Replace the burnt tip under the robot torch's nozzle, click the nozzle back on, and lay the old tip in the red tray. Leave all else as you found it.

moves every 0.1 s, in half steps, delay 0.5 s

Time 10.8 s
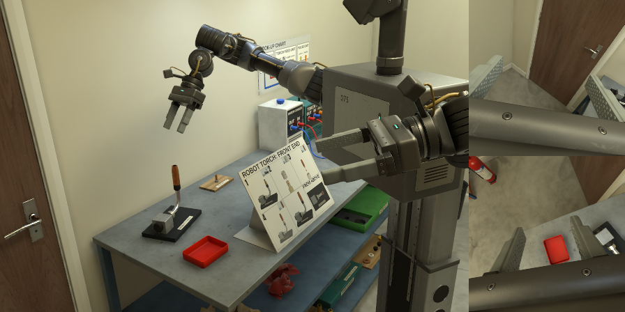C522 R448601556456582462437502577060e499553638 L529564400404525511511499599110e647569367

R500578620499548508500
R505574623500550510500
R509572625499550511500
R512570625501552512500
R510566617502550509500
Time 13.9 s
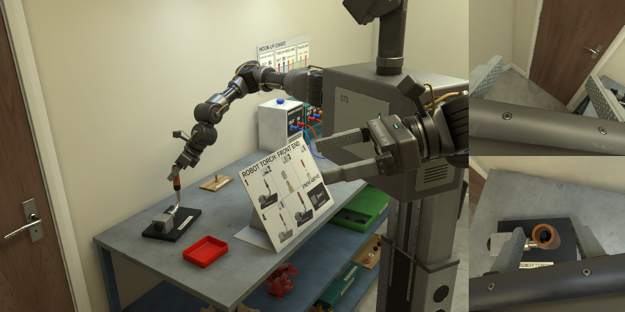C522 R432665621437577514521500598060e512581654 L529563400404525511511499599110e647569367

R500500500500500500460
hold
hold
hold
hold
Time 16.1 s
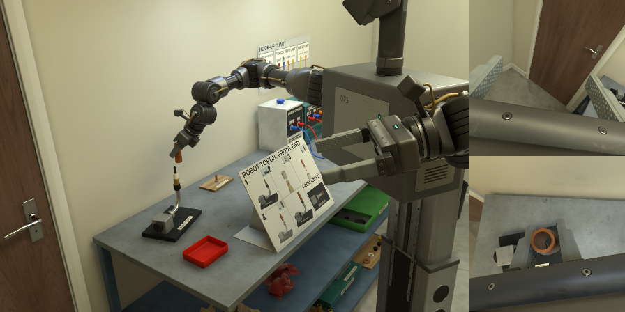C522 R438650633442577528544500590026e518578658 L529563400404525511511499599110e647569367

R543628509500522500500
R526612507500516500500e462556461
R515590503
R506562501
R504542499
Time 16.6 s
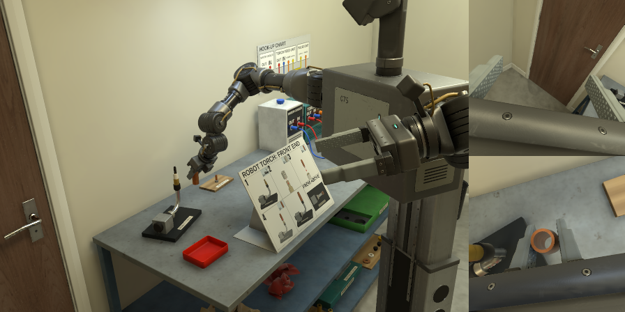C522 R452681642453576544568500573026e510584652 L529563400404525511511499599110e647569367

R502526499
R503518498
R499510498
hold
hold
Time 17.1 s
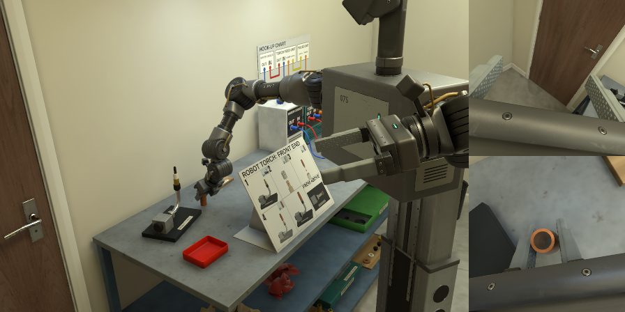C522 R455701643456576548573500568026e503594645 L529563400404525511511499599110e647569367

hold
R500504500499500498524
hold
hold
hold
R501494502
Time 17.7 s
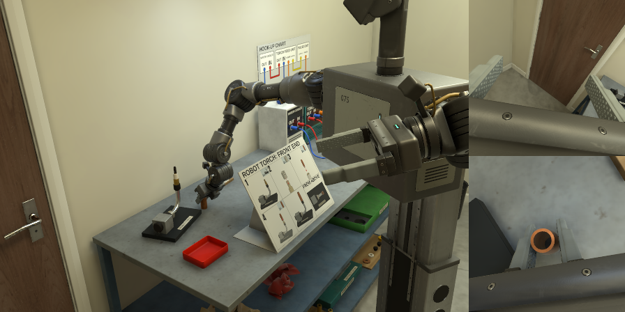C522 R455703643456576547573500568026e503596644 L529563400404525511511499599110e647569367

R501476502
R500452500
R500428500
R500412497498504504480
R499400488487520516500
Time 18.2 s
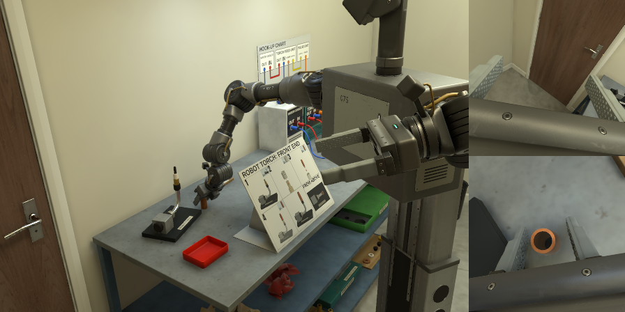C522 R455703643456577547573500568050e503596644 L529563400404525511511499599110e647569367

R494394477472540529500
R495396461457560542500
R493404449446572551500e505470506
R493416442440580553500
R490428442438580547500
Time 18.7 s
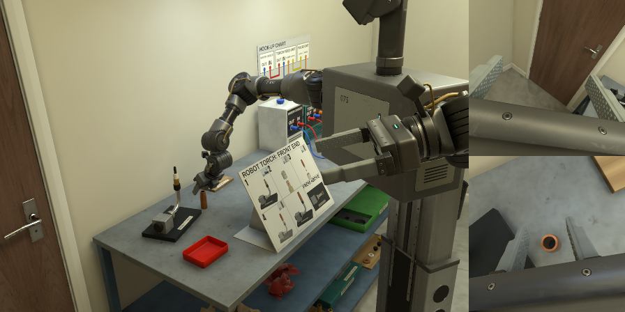C522 R455687642456577547576505565034e509588651 L529563400404525511511499599110e647569367

R485440446433580538500
R482446451430582527500
R477456462428584516500
R474460467431584506500
R469468476435584498500
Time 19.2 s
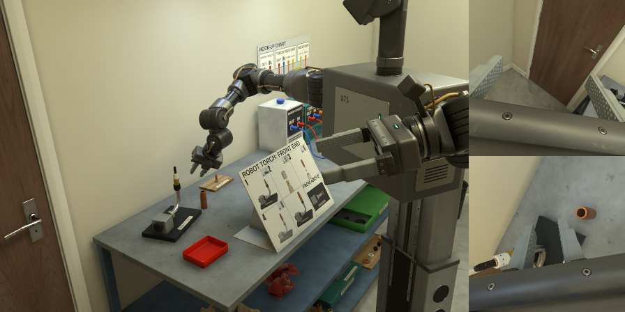C522 R454665631451578539585552505030e510582653 L529563400404525511511499599110e647569367

R468472482441584490500
R466476489449582484500e471470477 Le498500501
R465478494455582479500e464456467
R462478500463584476500e450448453
R461482503468586472500e444448442 Le497502500
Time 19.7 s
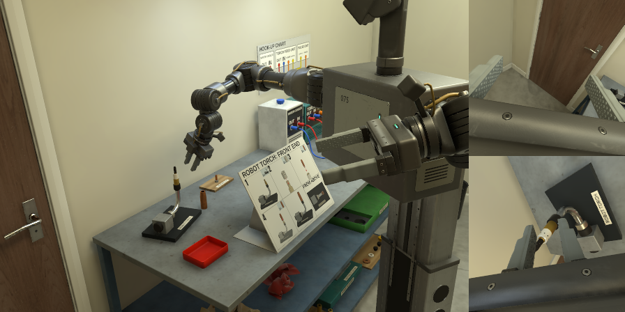C522 R449654622462590523553541425030e510578652 L529563400404525511511499599110e647569367

R463486501475588474500e444452435
R468492502484582480500e448470437 Le496506498
R483496501493554488500e469486461
R494500499498524494500e486496483
hold
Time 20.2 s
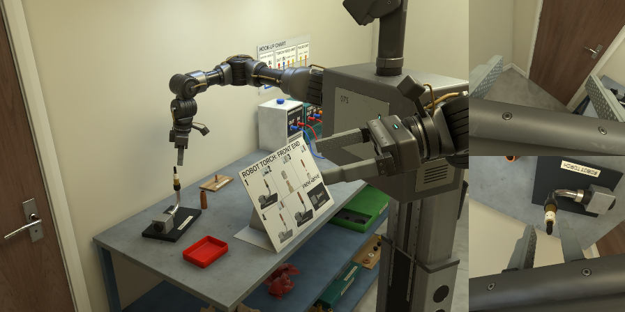C522 R440649620489599505492504400030e500569643 L529563400404525511511499599110e648568367

R501498502
hold
hold
R502516499
R504532502
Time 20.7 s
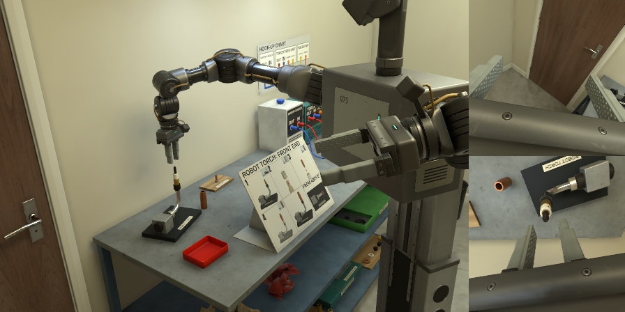C522 R436648620500600500454500411030e493565635 L529563400404525511511499599110e647569367

R505542503
R502542503
R500538500
R499534498500500500470
R499520498
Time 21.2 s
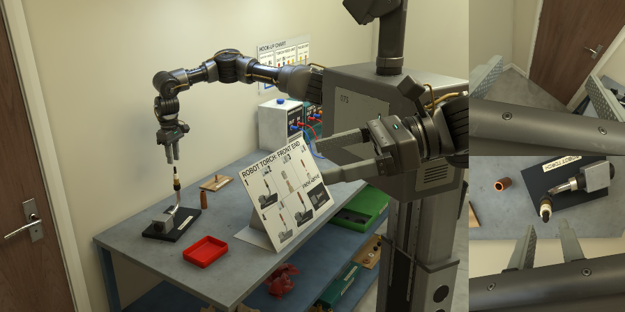C522 R436651620500600500455500411030e493566635 L529564400404525511511498599110e647569367

hold
hold
hold
R503500500
R503500500500492500500
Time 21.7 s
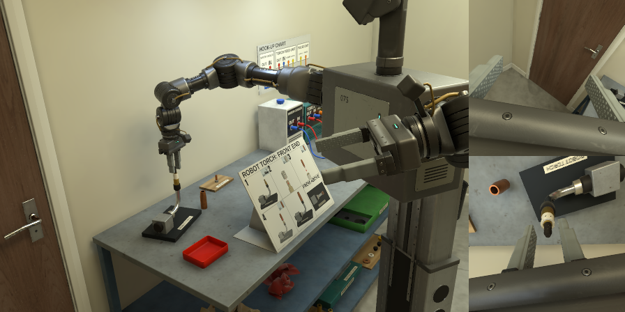C522 R436659621500600500455500411030e492570634 L529563400404525511511499599110e647569367

R503500500500450500500
R503500500500402500500
R503500500500370500500e498480494
R501500502500362500500e498484494
R501500502500362500500 Le500500500
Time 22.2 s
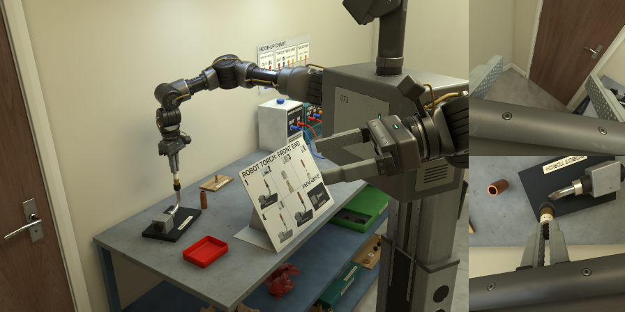C522 R436659621500600500456500410008e492570635 L529563400404525511511499599110e647569367

R501500502500362500500e500502500
R501500502500362500500
R503500500500364500500e500510503
R503500500500364500500 Le504494502
R503500500500362500500
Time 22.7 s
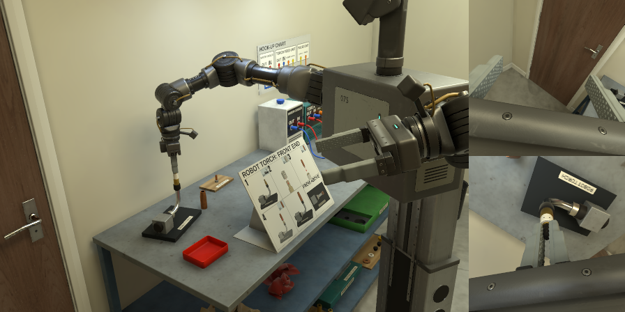C522 R436659621500600500546500411008e492567634 L529564400404525511511498599110e647570367

R503500500500362500500e500502500
R503500500500364500500
R503500500500364500500
R503500500500364500500e500498500
R503500500500364500500
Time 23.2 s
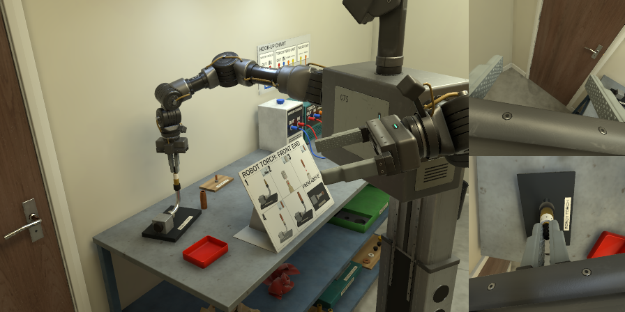C522 R436659621500600500600500504008e492568634 L529564400404525511511499599110e647569367

R503500500500362500500
R503500500500364500500e500502500
R503500500500362500500
R503500500500362500500e500510503
R503500500500364500500 Le504494502
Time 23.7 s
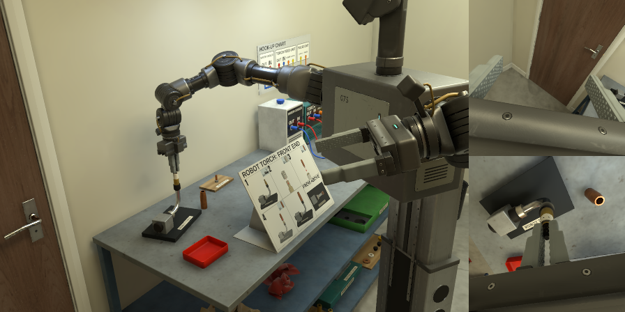C522 R436659621500600500541500591008e492567634 L529563400404525511511499599110e647569367

R503500500500362500500
R503500500500362500500e499500498
R503500500502364499500
R503500500500372500514
R503500500500412500512e501502502
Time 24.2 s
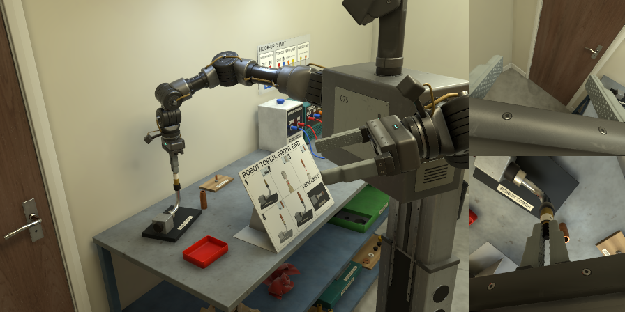C522 R436659621500600500436500577008e492568634 L529563400404525511511499599110e648568367

hold
hold
R498498501500508500500
R498498501500550500500
R500500500500596500500
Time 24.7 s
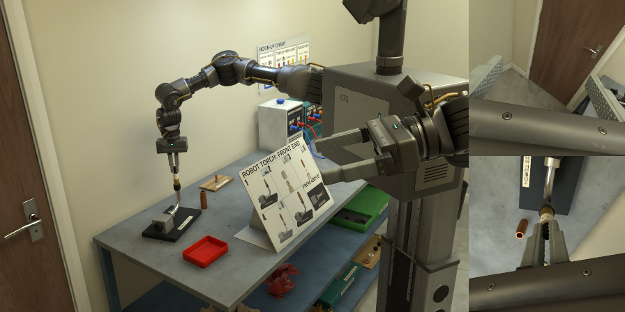C522 R437659621500600500401500485022e492567634 L529563400404525511511499599110e647568367

R502500499500628500500
R500500500500636500500
R500500500500638500500
R500500500500638500500
R500500500500636500500e500504500
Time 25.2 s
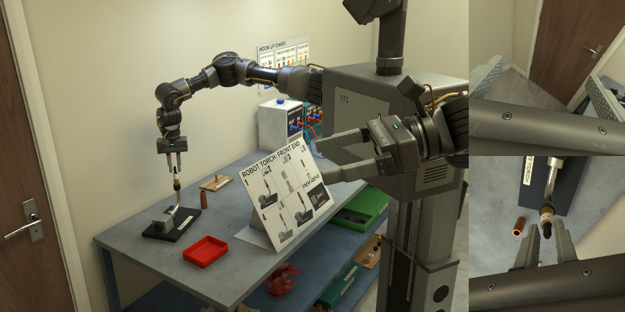C522 R437659621500600500400500510020e492569635 L529563400404525511511499599110e647569367

R500500500500638500500e500498500
R500500500500636500500
R502500499500636500500e501500502
R500500500500636500500
R500498500500636500500e499494496
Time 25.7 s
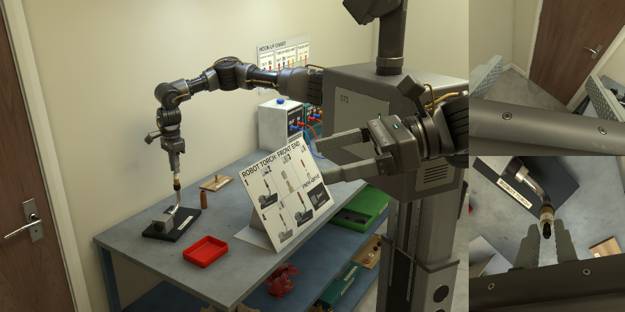C522 R437659621500600500466500594020e493572635 L529563400404525511511499599110e647569367

R500500500500636500500 Le500500500
R500500500500636500500e500498500
R500500500500638500500e500500500
R501500502500636500500
R500500500500636500500e500500500
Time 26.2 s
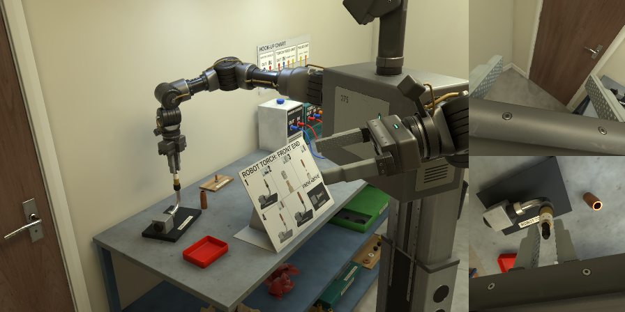C522 R437659621500600500569500572020e493572635 L529563400404525511511499599110e647569367

R500500500500636500500
R500500500500636500500e498494494
R500500500500638500500
R500498500500636500500e500498500
R503500500500638500500e501498502
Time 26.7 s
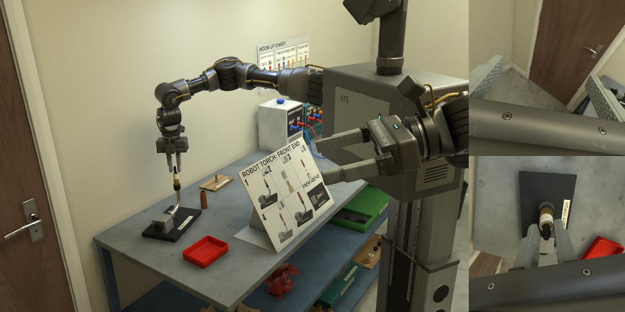C522 R437659621500600500595500469020e493572635 L529563400404525511511499599110e647569367

R500500500500638500500
R500500500500630500480
R500500500500588500500
hold
hold
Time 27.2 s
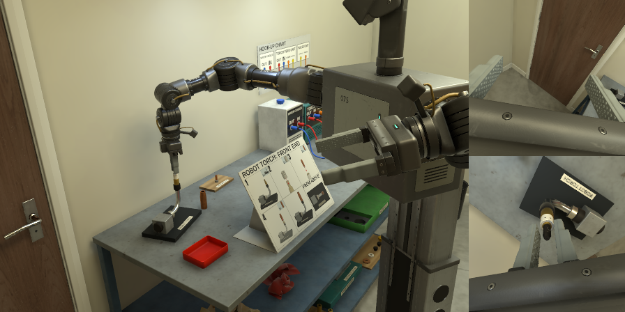C522 R437659621500600500515500401020e493572635 L529563400404525511511499599110e647569367

hold
hold
R501500502500500500500
R501500502500492500500
R501500502500450500500e499488496
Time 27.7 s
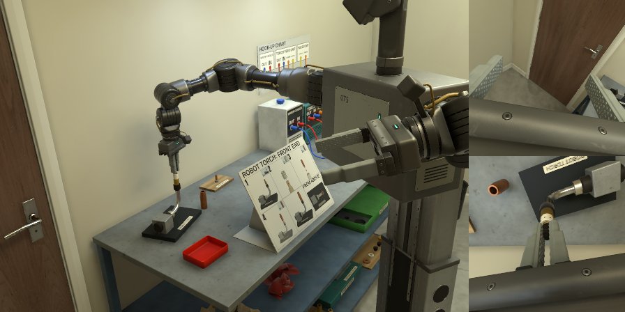C522 R436659621500600500455500411008e493574635 L529564400404525511511499599110e647569367

R501500502500404500500
R501500502500372500500
R501500502500364500500
R501500502500362500500e498480494
R501500502500362500500 Le504494502
R501500502502362499500
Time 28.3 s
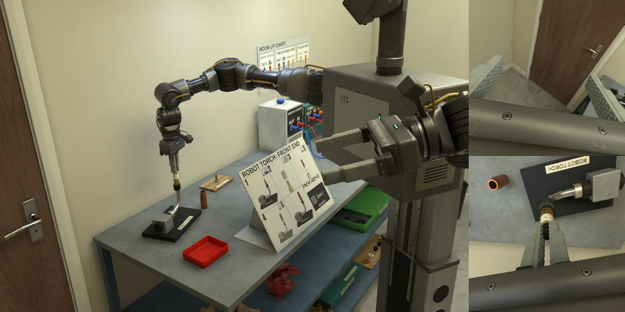C522 R436659621500600500482500402008e493572635 L529563400404525511511499599110e647570367

R501500502502362499500e498494497
R502500499500364500500
R503500500500364500500
R503500500500364500500e500500500
R503500500500364500500
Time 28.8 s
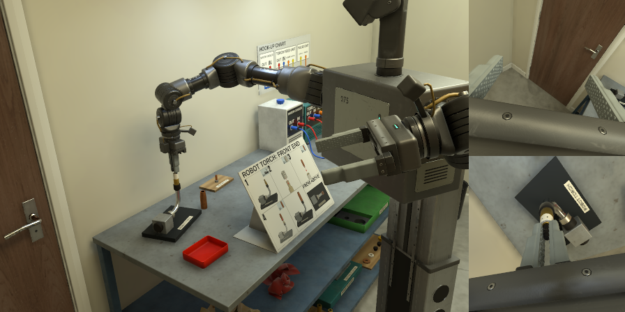C522 R436659621500600500580500440008e492568634 L529563400404525511511499599110e647569367

R503500500500364500500e502502503
R503500500500362500500
R503500500500362500500e500502500
R503500500500362500500
R503500500500364500500e502504503
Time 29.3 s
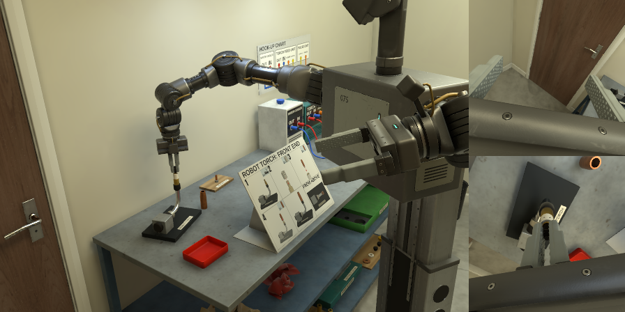C522 R436659621500600500589500546008e492567634 L529564400404525511511499599110e647569367

R503500500500362500500 Le500498500
R503500500500362500500e500508503
R503500500500364500500 Le504494502
R504500502500364500500
R504500502500364500500e500500500
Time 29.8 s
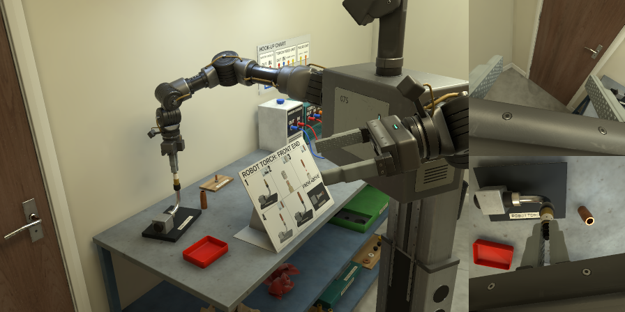C522 R436659621500600500497500600008e492567634 L529564400404525511511499599110e647569367

R504500502502364499500
R504500502500372500514
R502500503500412500512
hold
R500498500500490500500
